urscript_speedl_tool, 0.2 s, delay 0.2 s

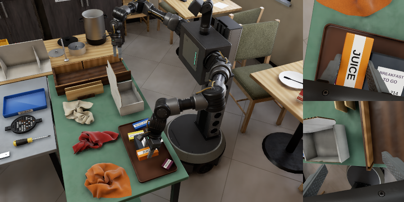R -241 984 1584, 2 90 -43, -41 40 82, 110. L -19 1087 821, -24 96 -10, -36 0 93, 47. Base. Camera 1202, 0 67 75, 100 0 0

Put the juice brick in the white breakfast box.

speedl(in_tool([0.000, 0.000, 0.000, 0.00, 0.00, 0.00]), a=5) # right
rq_move(0) # right
speedl(in_tool([-0.039, 0.235, -0.008, 0.00, 0.00, 0.00]), a=5) # left
rq_move(163) # left
set_base([0.000, 0.000, 0.00])
